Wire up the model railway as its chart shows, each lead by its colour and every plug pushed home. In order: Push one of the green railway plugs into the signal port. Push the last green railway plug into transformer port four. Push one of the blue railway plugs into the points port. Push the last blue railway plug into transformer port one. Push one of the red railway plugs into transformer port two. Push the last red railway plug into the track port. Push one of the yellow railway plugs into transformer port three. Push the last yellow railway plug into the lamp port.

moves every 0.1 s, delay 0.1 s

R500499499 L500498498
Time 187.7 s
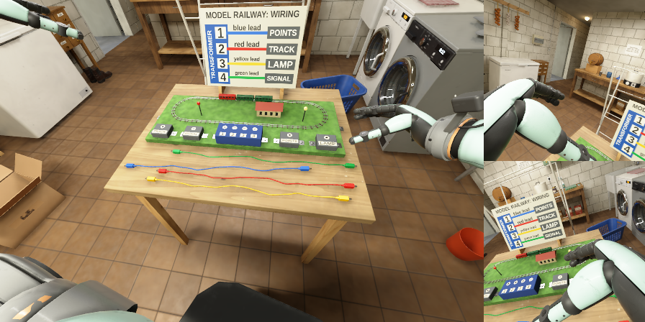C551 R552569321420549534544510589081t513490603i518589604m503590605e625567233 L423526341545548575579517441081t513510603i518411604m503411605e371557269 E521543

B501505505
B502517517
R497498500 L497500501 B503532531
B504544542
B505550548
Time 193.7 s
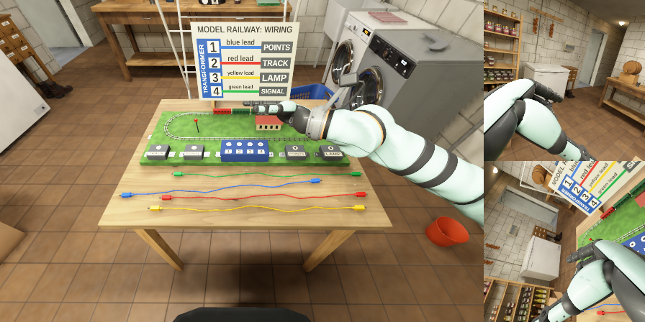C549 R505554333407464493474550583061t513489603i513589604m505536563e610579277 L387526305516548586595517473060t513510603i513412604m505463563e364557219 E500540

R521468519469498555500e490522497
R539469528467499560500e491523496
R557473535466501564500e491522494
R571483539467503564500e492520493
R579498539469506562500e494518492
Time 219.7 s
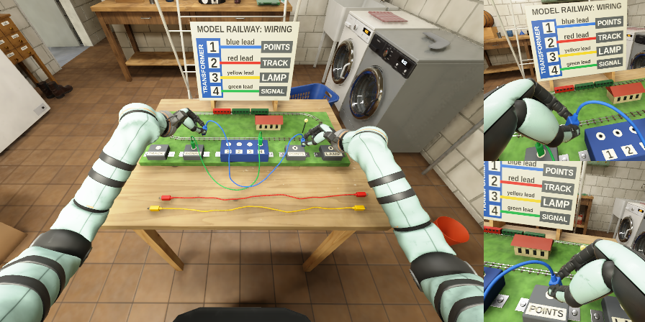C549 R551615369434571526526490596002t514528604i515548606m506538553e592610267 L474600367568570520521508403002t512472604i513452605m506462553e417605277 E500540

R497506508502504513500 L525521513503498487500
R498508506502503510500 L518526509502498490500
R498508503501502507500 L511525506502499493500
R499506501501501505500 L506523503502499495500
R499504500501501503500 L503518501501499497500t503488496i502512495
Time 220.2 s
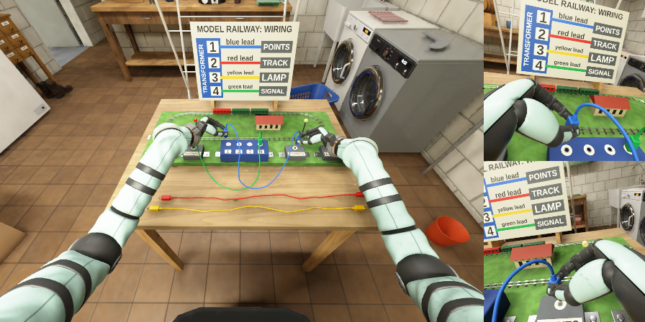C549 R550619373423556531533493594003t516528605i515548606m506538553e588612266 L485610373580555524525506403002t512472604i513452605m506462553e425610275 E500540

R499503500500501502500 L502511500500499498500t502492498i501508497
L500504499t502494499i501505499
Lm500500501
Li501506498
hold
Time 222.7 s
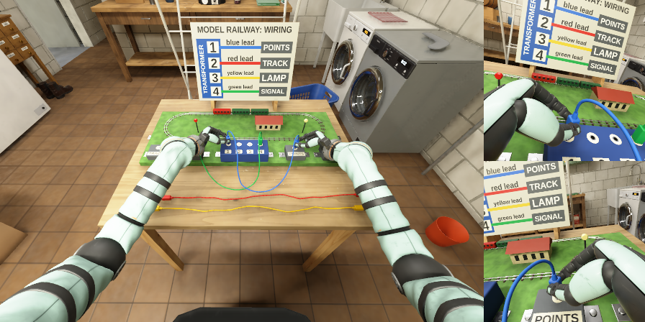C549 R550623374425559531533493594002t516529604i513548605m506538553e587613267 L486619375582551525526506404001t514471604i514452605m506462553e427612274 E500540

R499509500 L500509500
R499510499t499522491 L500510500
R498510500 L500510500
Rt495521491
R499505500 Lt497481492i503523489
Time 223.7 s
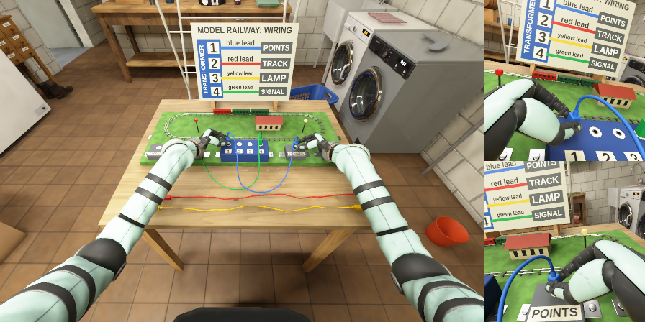C549 R550626375426559531533493594001t519530604i513549606m506538553e587613268 L486621375582552526526506404001t517470604i514450606m506462553e427613275 E500540

R499498500t500499500i500501500 L501498500t500501500i500499500
R500495498t500499500i500502500 L499495499t499501500i500498500
R503493496t500499500i500503500 L496494497t500501500i500497500
R508489495t497492500i499508500m500499504 L490490495t499508500i500491500m500501503
R512484493t495492500i499508500m500499503 L485486494t497509500i499492499m500501506
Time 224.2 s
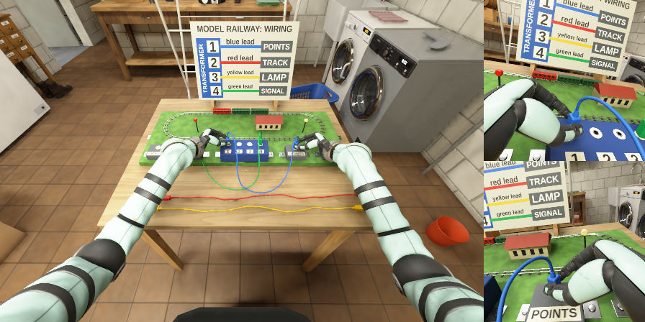C549 R551624373426560530533494594007t519526605i513552606m506538553e588612266 L485620373581553525526506404006t517474604i514447606m506462553e425613272 E500540

R516479492t495494500m500499506 L482481494t497506500m499501506
R517476492m500500504 L481477494m499500505
R514475493t498500500 L484477494t498500500m500500504
R510478495m500500502 L488480495m500500502
R505487497t499500500 L493487497i500501500m500500502
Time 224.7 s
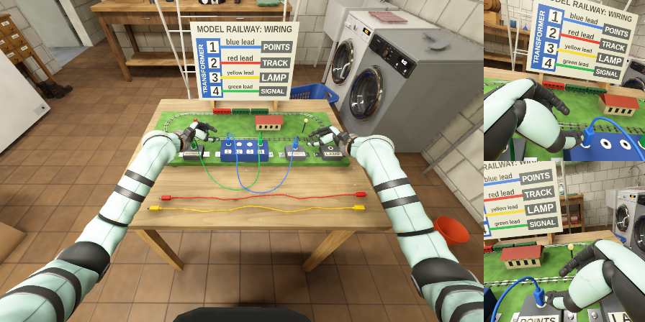C549 R559613370426560530533493594017t514519605i512560606m506537559e596609264 L476610371581553525526506404017t513481604i513440605m505464561e418611272 E500540

Rm500500502
hold
Rm500500502
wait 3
R499498499 L499499499
hold
hold
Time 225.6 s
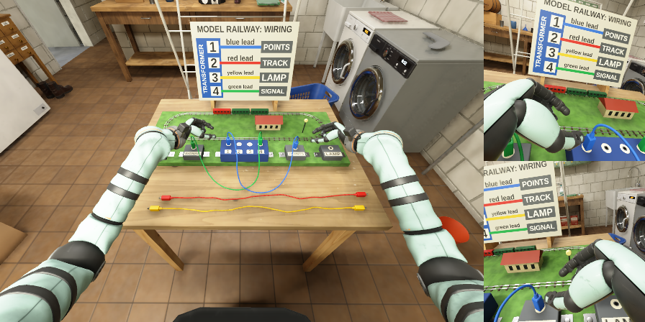C549 R560611370426560530533494594016t513519605i512560606m506536562e597609264 L475608371581552525526506404016t513481604i513440605m505464563e417610272 E500540

hold
R501498497500500497500 L498498497500501502500
R503497494499499494500 L496497494499501505500
R504496492499499491500 L495496491499501508500
R505495491499498489500 L494496489499502510500
R506495489498497487500 L492495487499502512500
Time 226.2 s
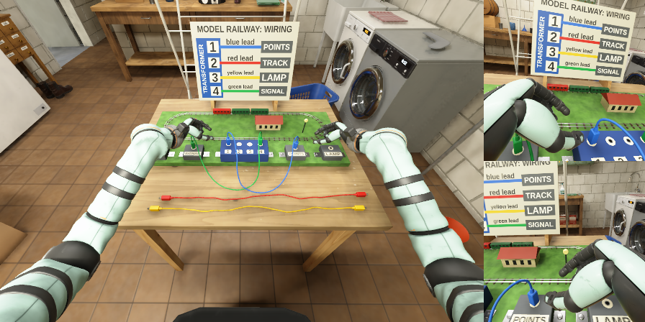C549 R562611367434569528531491595017t513519605i512560606m506536562e600607264 L472608367575562523523507403016t513481604i513440605m505464563e414609272 E500540

R508494487498497485500 L491495486498502514500
R508494486498497483500 L491495486498503515500
R507495487498497483500 L491495486498503515500
R507496488498497484500 L491497486498503514500
R507498488497497483500 L491499487498503514500
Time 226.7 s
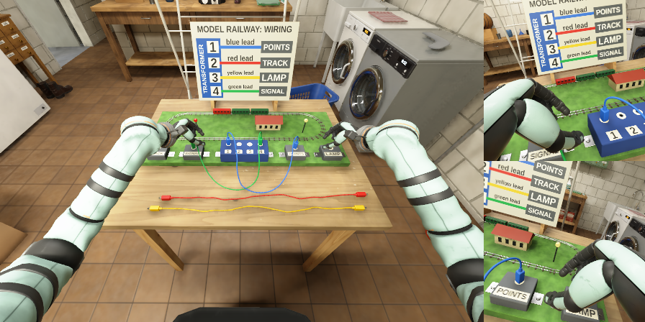C549 R566609361454586523523486596017t513519605i512560606m506536562e605602263 L467607361558579518518510402016t513481604i513440605m505464563e409605273 E500540

R506500488497497483500 L492501487498503515500
R506501488498497484500 L493501487499502515500
R506501488498497484500 L493502487499502515500
R506502488497497483500 L493503487498503515500
R506502489497497483500 L493503488498503515500
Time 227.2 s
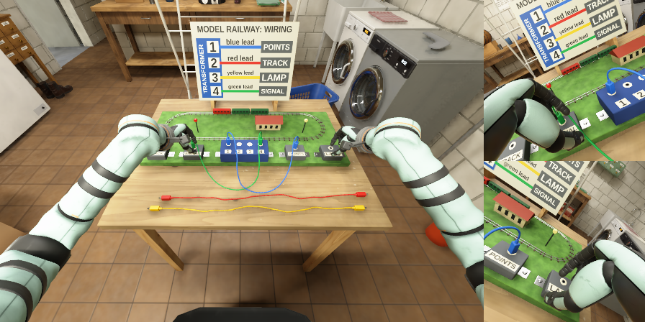C549 R571611354483597518513485598017t513519605i512560606m506536562e610598263 L462609354535593514510511401016t513481604i513440605m505464563e404602273 E500540

R506502489498497483500 L492503488498502515500
R506502488498497484500 L493504487498502515500
R505502488497497484500 L493503487498503515500
R506503488497497483500 L493503487498503515500
R506503489498497483500 L493504488498502514500
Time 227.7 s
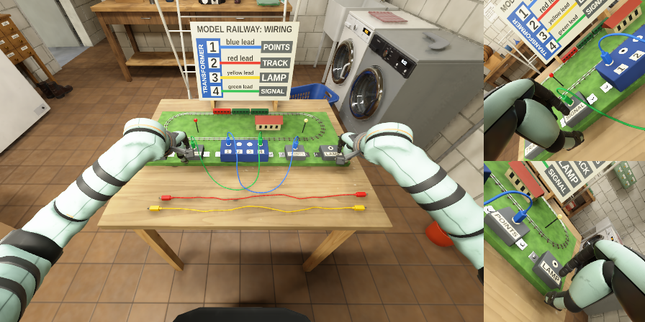C549 R576613348513598513502487599017t513519605i512560606m506536562e613594263 L457611347507599510502510400016t513481604i513440605m505464563e402598275 E500540

R505503489498497483500 L493504488498502514500
R506504488498498483500 L493505487498502515500
R507505487498498484500 L492507486498502515500
R508508486497497484500 L491509485498502515500
R508512485497497484500 L490512484498502515500
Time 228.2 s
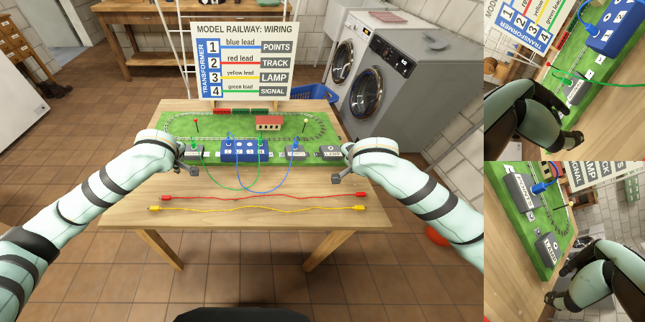C549 R581617341546588511493492599017t513519605i512560606m506536562e614594261 L452616339477597507495506400016t513481604i513440605m505464563e401598275 E500540

R509516484498497484500 L489516483498502514500
R509518484498498486500 L490519482498502513500
R510519485498498487500 L490519483499502511500
R509518487498498489500 L491517485499502509500
R507516488499499491500 L492516487499501508500
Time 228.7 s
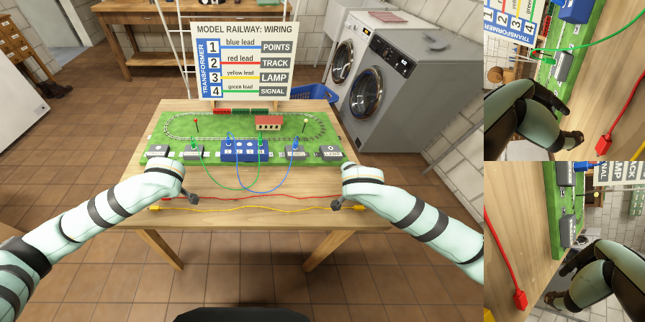C549 R587626334566575511487497599017t513519605i512560606m506536562e616595257 L446625331457590506491502400016t513481604i513440605m505464563e399600271 E500540

R505512490499499493500 L493512490499501507500
R504509492499499495500 L495509492499501505500
R502504496 L497504495
hold
hold
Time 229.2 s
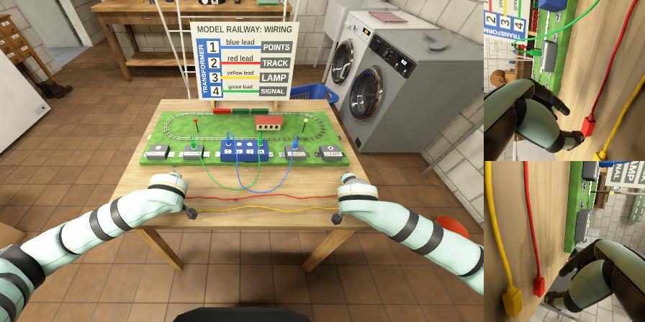C549 R589631331572568511485500599017t513519605i512560606m506536562e616597254 L443631327449586505489500401016t513481604i513440605m505464563e398602267 E500540

hold
R503504500t500506500i501492500 L499505499t500496500i500504500
R505510500 L498511499500499500500
R505512500t500506500i501492500 L497513499t500496500i500504500
R505511500t500505500i501492500 L498512499t500496500i500504500
R504509499t500505500i501493500 L498509500i500504500
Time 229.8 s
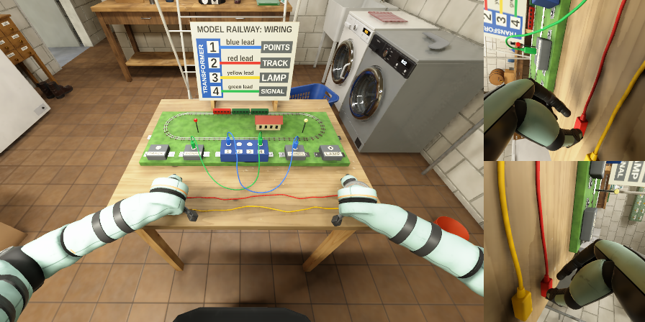C549 R591636331572568511485500599006t513525605i513551606m506536562e617597253 L442636327449586505490500400010t513477604i513444605m505464563e397603266 E500540

R502505499t500505500i501492499 L498506500t500497500i500504500
R501502499t500505498i501493497 Lt500496500i500504500
Rt501510496i502488495m500500498 L499500499i500504500
Rt502514494i503484493m500500497 Lt500496500i501505500
Rt502514495 Lt500499499i500502499
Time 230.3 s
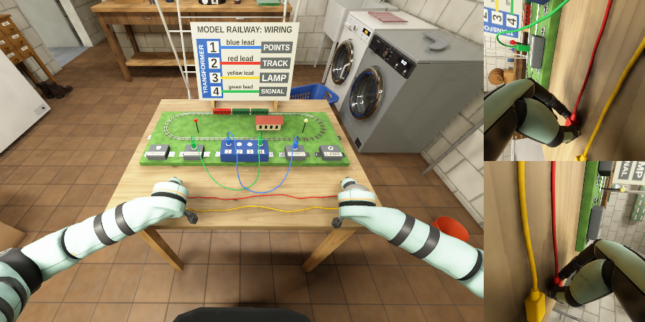C549 R592638331572568511485500599003t513527605i514548606m506536562e617597252 L442638328449586505490500400004t513473604i513449606m505464563e397603266 E500540

Rm500500497 Lt500494498i501507497m500500498
Lt501489496i502512495m500500497
R498500499m500500497 L500499499500500499500t501487496i502513495e498497502
R497496499499500502500 L501494499501499497500m500500497
R495489500500500505500 L501487500501499495500t501490497i501510497
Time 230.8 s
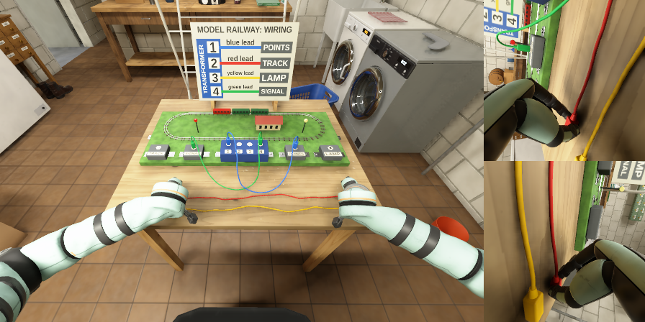C549 R592638331572568511485500599002t513528604i516548606m506537557e617597253 L442638328450586505490500400001t513471604i513451605m505463560e396602266 E500540

R492480501500501509500t502511497i499486495m500500498e503492504 L501481501501498492500t501495498i501506498m500500497
R489474502500501511500t503511497m500500498 L501477503502497489500t501496499i501505499
R484471506500501514500m500500498 L499475506503497487500m500500497
R478469509500501516500t503513496m500501498 L496476509504496485500
R473471512499501517500 L492480512504496483500m500499498
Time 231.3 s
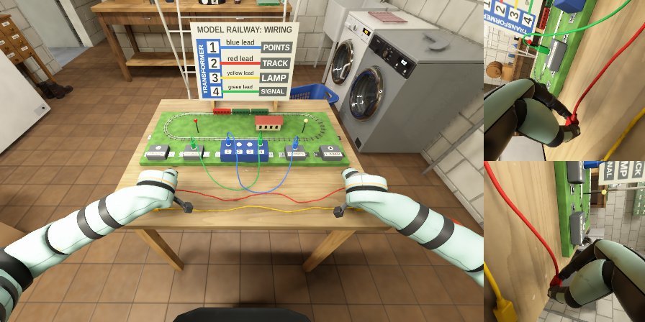C549 R585627334556582510487497599003t513527605i513547606m506537554e617594256 L443628330467594507496506400003t513472604i513450605m505463556e392599265 E500540

R471473514499501517500t502514496 L490484514503496483500
R469475515500501517500t502515495 L489486516503496483500
R469476516500501517500i503486494 L488487516504496483500
R469476516500502517500 L488487516504496483500t501494498
R468476515500502517500 L488488516504496483500t501492498i501506498e490494492
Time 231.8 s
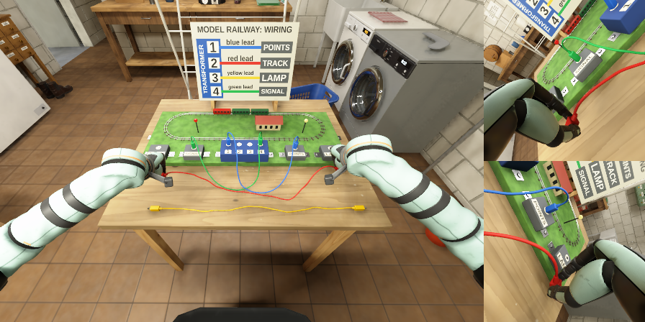C549 R568613342527596507491495599003t514527604i514547606m506538553e608595268 L438620339499599511507511401003t513472604i514450605m505462555e386594261 E500540

R468477516501501518500 L488489516504496483500t501495499i500504499
R468478516501501518500 L489489516504496483500t501494498i501506498
R467480516500501517500 L488489516504496483500t501492498i501508498m500500499
R465483516500501517500 L488491517504496483500t501491497i501509497
R462487517500501518500 L489494519504496483500t501490497i501510496m500500499
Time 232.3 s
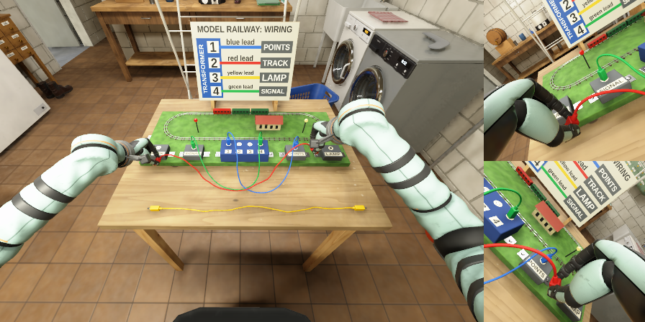C549 R548602351495600506495493600003t514527604i516547606m506538553e597594279 L433614349530594519518514403003t513472604i513450605m505462554e383593257 E500540

R460491519501501518500 L489496520504495483500t502488496i502511495m500500499
R459495520501501517500 L488497520504495483500i502511496
R458497520501502517500 L489498520504496483500
R457499520501502517500 L489500521504496484500
R457502520501501517500 L490500521504496484500
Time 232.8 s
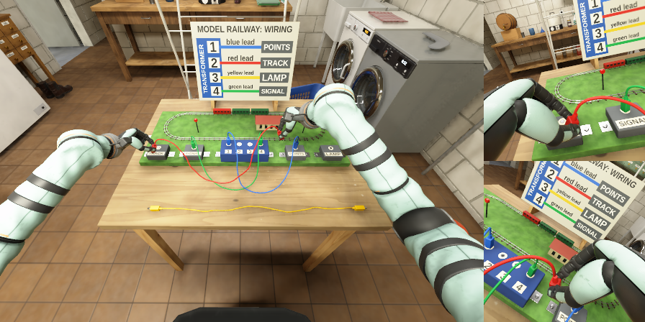C549 R527599361466594506500493600003t513527604i516547606m506538553e585595285 L428613360554580527529512405002t513471604i513451605m505462553e385596257 E500540

R458507519501501517500 L491502519504496484500
R462511517501502516500 L492505518504495485500
R470519513501502513500t503514495 L493508514504496487500
R479525509501501511500 L495510510503497490500
R487526506501501508500 L498509506502498493500t501490497i501510497
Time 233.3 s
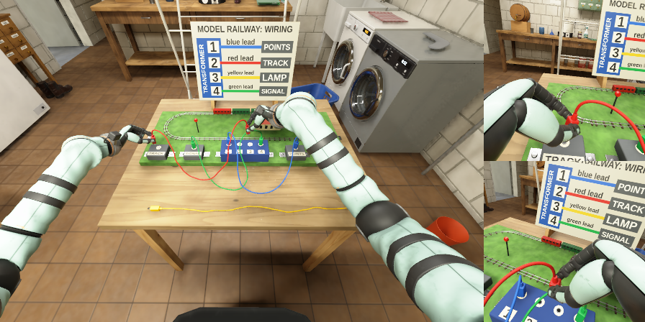C549 R503606372439579507504494600003t513527604i516547606m506538553e568599287 L423616371573557537540508409002t513471604i513451605m505462553e392601261 E500540

R493523503501501505500 L499508503501498495500t501494498i501506498
R496518501501500504500 L500506501t501496499i501504499
R499513500t500514496 L500504500501499498500m500500501
R500506499500501501500 L501501500
L501499499500500500500i500505498
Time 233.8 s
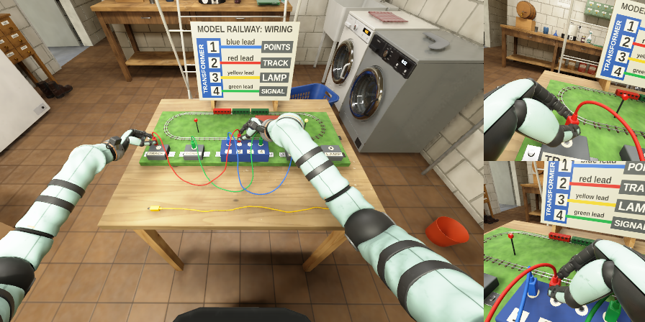C549 R499616374433573508505494600003t512527604i516547606m506538553e565602285 L422620373577551539542506410003t513472604i514450605m506462553e394603261 E500540

hold
hold
hold
Lt501494499i501505499m500500501
R502498499 L502497499
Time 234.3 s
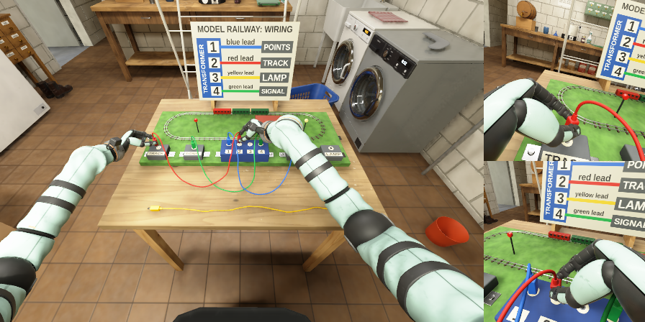C549 R498616374432573508506494600002t510527604i516547606m506538553e565602285 L422621373577551539542506410003t513472604i513450605m506462554e394603261 E500540

hold
R502498499 L502497499
hold
hold
hold
R500498500494500500500 L501499499500500498500
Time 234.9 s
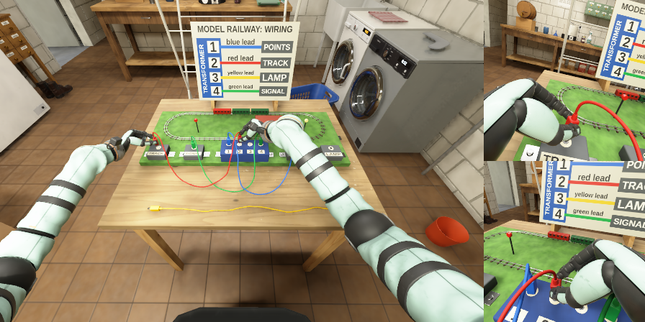C549 R499616374432573508506494600002t510527604i516547606m506538553e565602285 L422620373576551539542506410003t513472604i513450605m506462555e394603261 E500540

R499498501489500501500 L500501499501500496500
R500499501492500501500 L500503499
R501501499497500500500 L501503499
R501501498 L502502499
R501501498 L502501499
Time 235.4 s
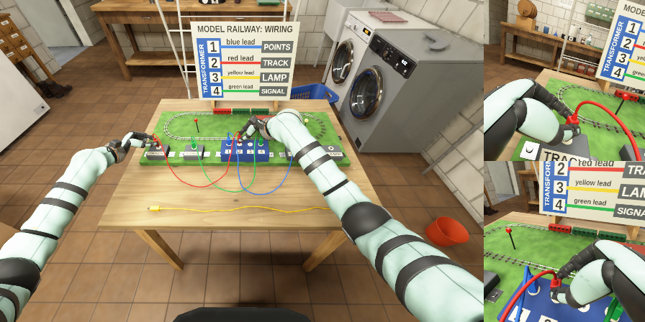C549 R499617374432573500506506600002t510527604i516547606m506538553e563599288 L422622373578548540542505410003t513472605i513450605m506462555e395604261 E500540

R501501499 L501501499
L501500499
Lt500493498i501508498
Lt500492497i501509497m500500499
Rt504517494i501483493 Lt500489496i501512496
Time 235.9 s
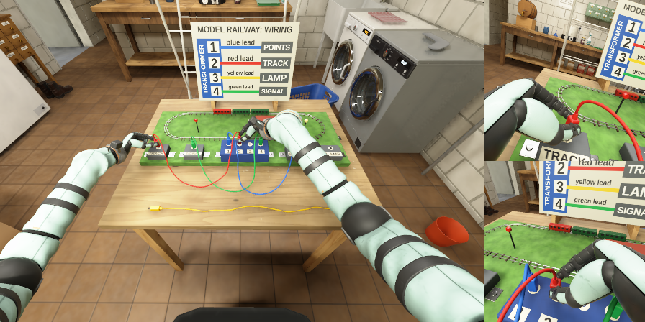C549 R498618375432573500506506600003t511527604i516547606m506538553e563599288 L422623374578548540542506410002t514471604i514450606m506462554e396604262 E500540

R501500500497500500500t504522491i502478489 L501500499499500499500t501482493i503518492
R501501501495500500500t505523491 Lt502479491i504521490m500500499
Ri504477489 L501501500t502479491
R501503500499500499500 L501501500t502478491i503521490
R500504499t504523491 L501503499499500501500
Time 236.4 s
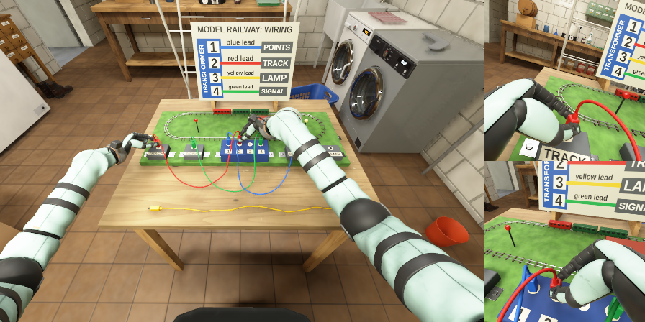C549 R498618375432573496505510599002t512527604i514546606m506538553e562597289 L422623374579547539543504410001t514471604i514451605m506462553e396605262 E500540

R500506499500500498500 L501505499499500502500
R500508499 L501506499
R501509499499500499500 L502508500
R501511500 L501510500
R500511500 L501510500
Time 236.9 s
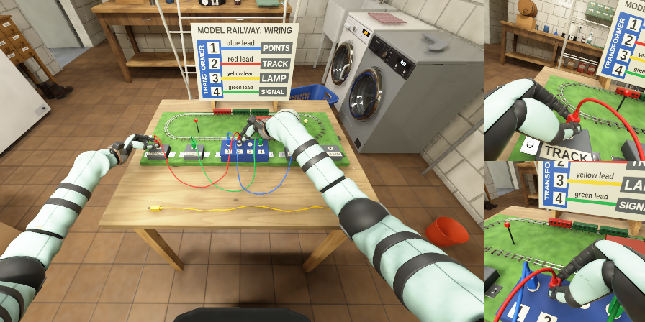C549 R498620376433574496506510599002t513527605i514546606m506538553e561598290 L422625375578548540543505410001t517470604i513451605m506462553e397605263 E500540

R500508500t501523490 Lt498479491
Rt502523490
hold
Lt496479491i504522490
R500506499t501518494i503483492 Lt497484494i503517493
R500504499t500506499i501494498 L502503500t499495498i501506498
R500503499t500499500i500501500 L502501500t500501500i500499500
